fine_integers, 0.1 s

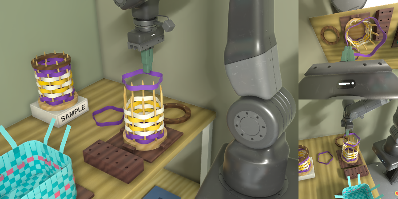R 416 -143 220, 0 0 -100, 22 98 0, 0. Camera -23 680 613, 41 -78 -47, -89 -45 -4
41593,-14338,22036,3458,31202,-6,0

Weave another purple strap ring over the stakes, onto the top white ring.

41502,-14325,21194,3419,31255,13,0
